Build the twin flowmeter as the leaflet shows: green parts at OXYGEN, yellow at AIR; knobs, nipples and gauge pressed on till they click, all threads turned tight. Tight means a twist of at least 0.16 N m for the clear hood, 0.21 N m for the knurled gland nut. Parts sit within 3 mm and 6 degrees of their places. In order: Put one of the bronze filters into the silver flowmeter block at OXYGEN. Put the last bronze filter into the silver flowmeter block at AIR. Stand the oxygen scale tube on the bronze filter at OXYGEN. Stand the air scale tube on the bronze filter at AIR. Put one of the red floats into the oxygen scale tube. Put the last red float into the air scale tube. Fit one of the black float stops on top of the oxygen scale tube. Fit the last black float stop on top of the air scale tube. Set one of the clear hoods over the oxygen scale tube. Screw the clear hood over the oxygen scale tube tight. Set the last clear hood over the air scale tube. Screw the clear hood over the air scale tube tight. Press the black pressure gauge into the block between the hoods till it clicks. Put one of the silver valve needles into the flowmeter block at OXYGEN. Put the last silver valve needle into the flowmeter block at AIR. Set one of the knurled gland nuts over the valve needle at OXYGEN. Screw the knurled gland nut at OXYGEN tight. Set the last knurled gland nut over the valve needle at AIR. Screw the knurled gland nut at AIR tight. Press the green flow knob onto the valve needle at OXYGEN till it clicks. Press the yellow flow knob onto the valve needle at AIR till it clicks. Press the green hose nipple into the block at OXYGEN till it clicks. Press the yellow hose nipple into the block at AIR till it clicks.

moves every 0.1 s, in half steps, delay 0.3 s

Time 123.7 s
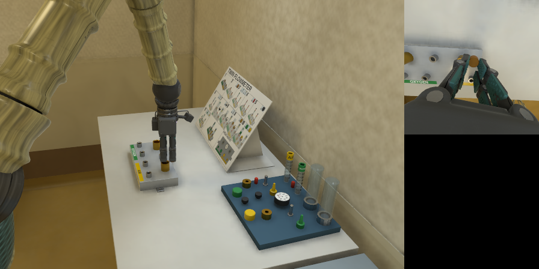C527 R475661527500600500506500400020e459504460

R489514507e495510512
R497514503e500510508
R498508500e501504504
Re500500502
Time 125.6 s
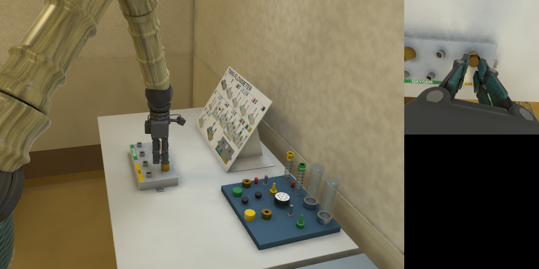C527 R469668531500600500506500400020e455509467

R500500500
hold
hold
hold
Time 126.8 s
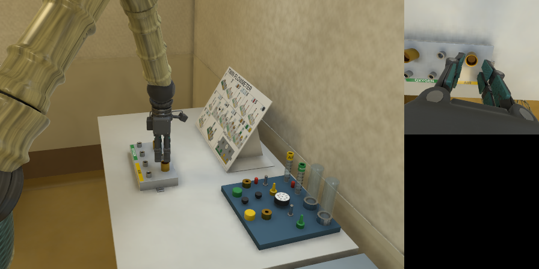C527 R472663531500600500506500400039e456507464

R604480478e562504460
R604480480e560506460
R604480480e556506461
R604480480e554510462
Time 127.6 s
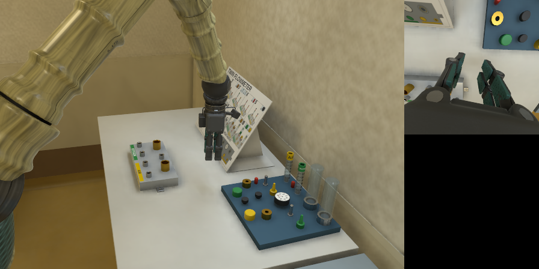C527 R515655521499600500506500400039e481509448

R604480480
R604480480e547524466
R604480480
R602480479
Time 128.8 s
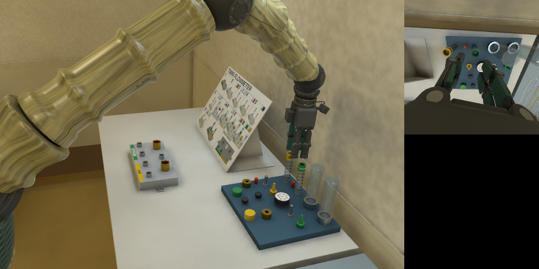C527 R578643507499600500505500400039e509525429

R506514499
R502508500
hold
hold
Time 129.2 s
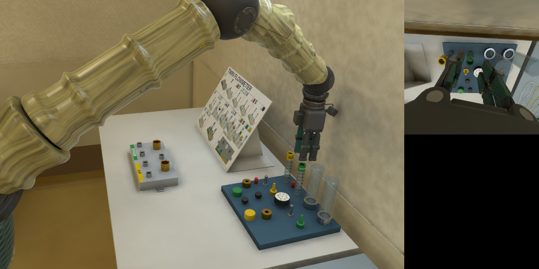C527 R583645506500600500505500400039e511529429

R498498500
hold
hold
R497512503
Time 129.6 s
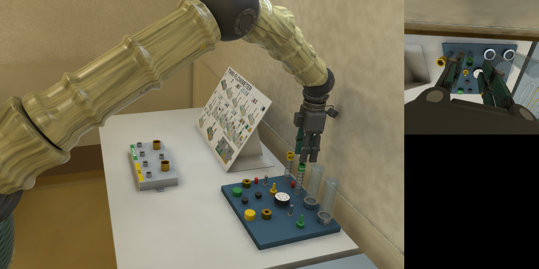C527 R583646506500600500505500400039e512530429

R495524503
R495534505
R497540505
R497538503
R498528500
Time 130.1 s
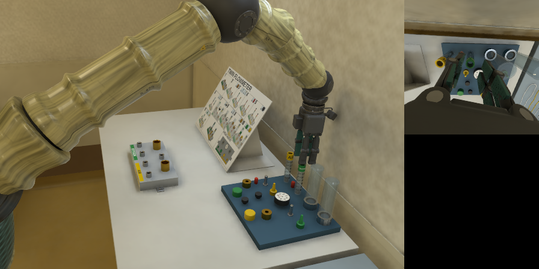C527 R583648507500600500505500400039e512531430

R498518500
R498512500
R498506500
hold
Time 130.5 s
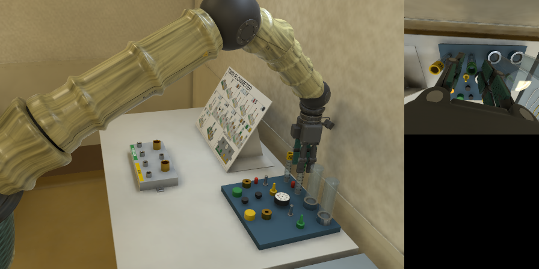C527 R583656507500600500505500400039e513535432

R498498500500500500476
hold
hold
hold
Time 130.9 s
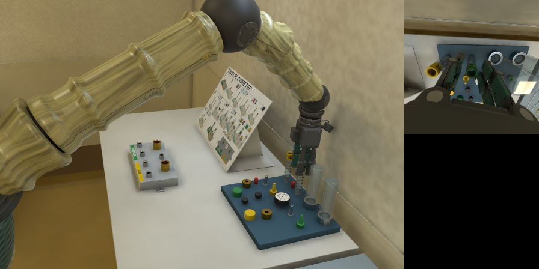C527 R583658507500600500505500400039e513536433

hold
R500500498500500500496
hold
hold
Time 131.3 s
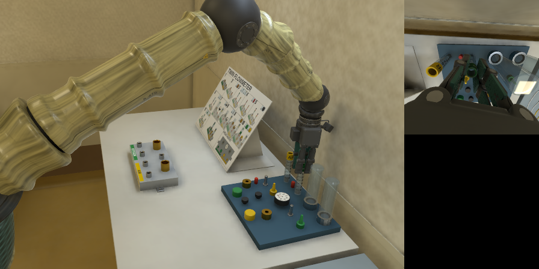C527 R583658507500600500505500400018e513536433

hold
R498482500
R498462500
R498448500
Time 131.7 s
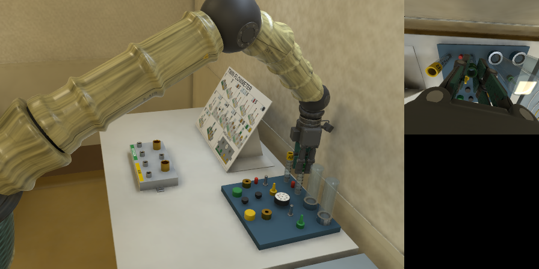C527 R583658507500600500505500400018e514536433

R496446501
R485458508e489476490
R471474516
R445486528
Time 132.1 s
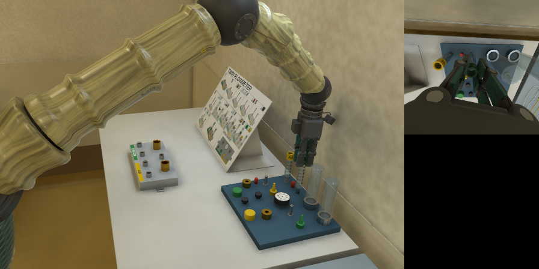C527 R583650507500600500505500400018e512532431

R421490538500502500500
R408492544
R404490547e459468527
R404494547e459472527
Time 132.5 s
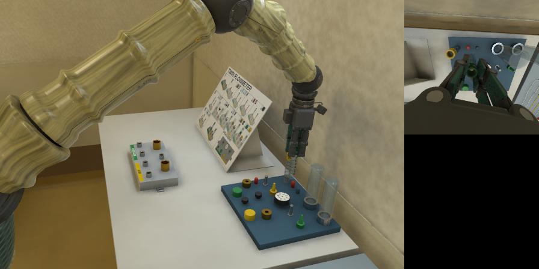C527 R574645512500600500505500400018e508527432

R406494546e456474530
R404494547e454476530
R403492547e452476533
R404492545e451478533
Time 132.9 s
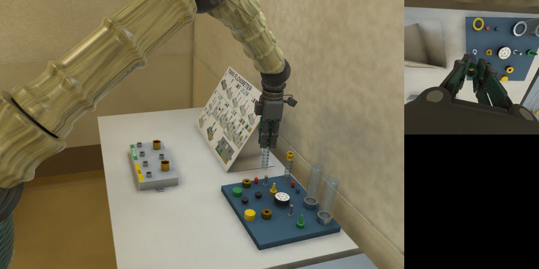C527 R553643522500600500504500400018e499519438

R404492547e451480533
R404496547500502500500e451484533
R404494547
R404494547
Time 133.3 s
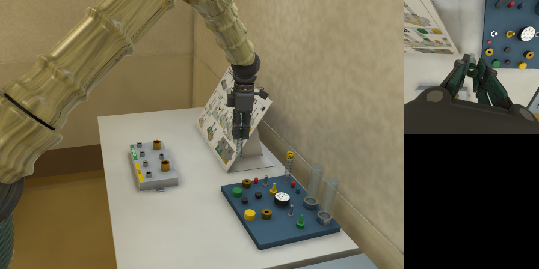C527 R532642533500600500504500400018e488514446

R404492547
R404492545
R404494547
R404494547500502502500e452498529
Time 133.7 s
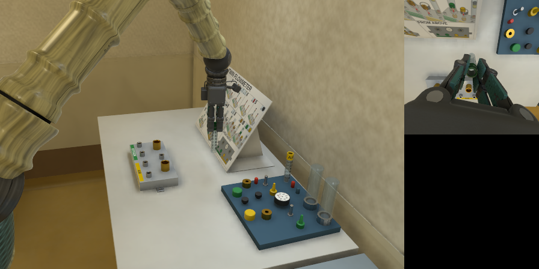C527 R512641544501600500503500400018e476511454

R404494547e453500526
R408494544e450500529
R410494543e448500530
R419494539e452502524
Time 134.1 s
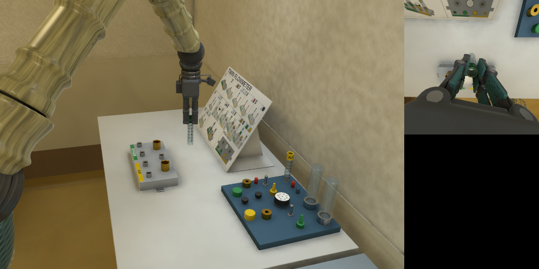C527 R490639554500600500503500400018e464509462

R428496535e458504521
R443496529e467504517
R456498521e475504515
R467504517e483506513
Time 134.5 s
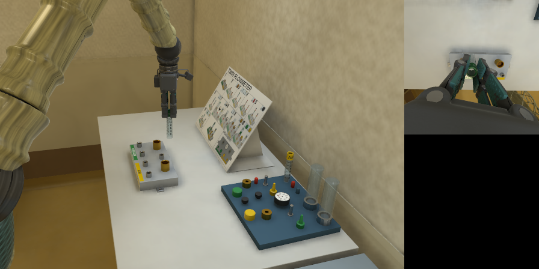C527 R472638564500600500503500400018e452509469

R476512512e488508511
R487516505e496510509
R496516501e500508506
R500508500e500504502
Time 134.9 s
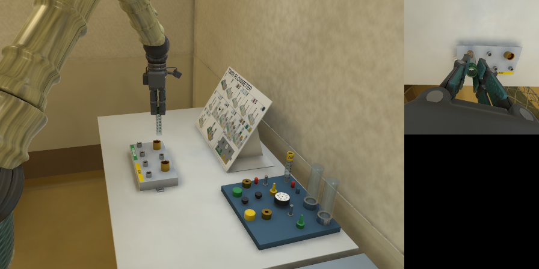C527 R463639569500600500503500400018e446511472

hold
hold
hold
hold
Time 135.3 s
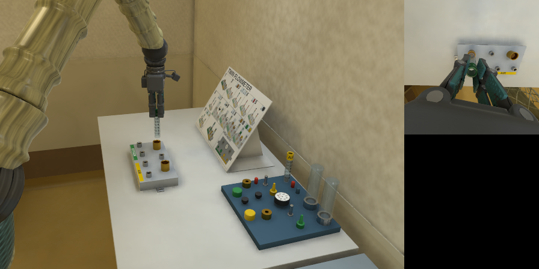C527 R462641569500600500503500400018e445512474

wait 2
R498512499
R495524497
R496526499
R498520500
R498518500
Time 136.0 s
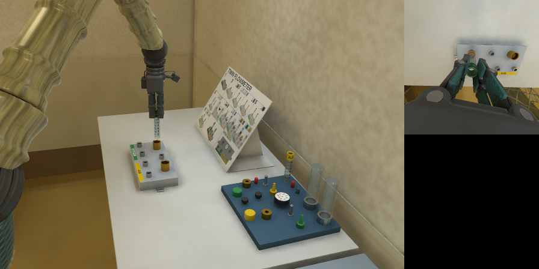C527 R461643569500600500503500400018e445513474

R498518499
R500516500
R500514500
R500508500
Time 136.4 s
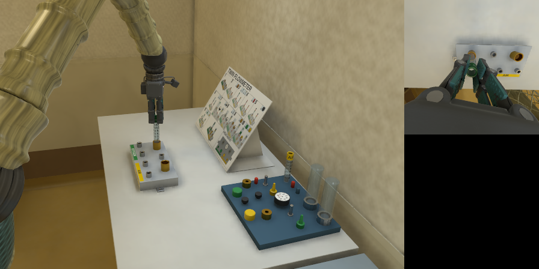C527 R461648569500600500503500400018e445515476

hold
hold
R500504500500500500515
hold
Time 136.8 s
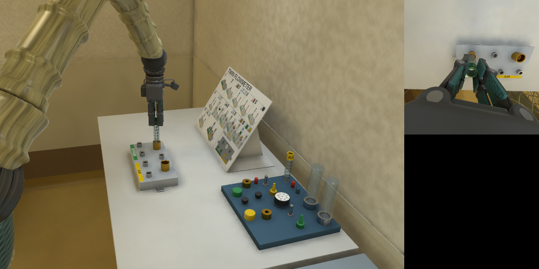C527 R461650569500600500503500400018e445516477

hold
hold
hold
hold
hold
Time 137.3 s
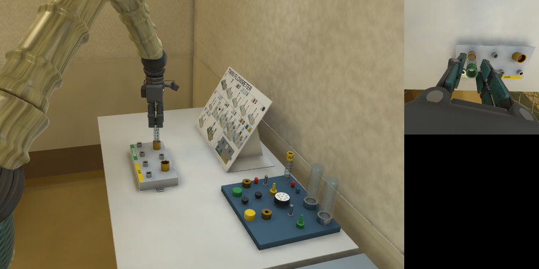C527 R461651569500600500503500400033e445517477

R500482500
R500462500
R500450498
R501450498500500500507e501476481
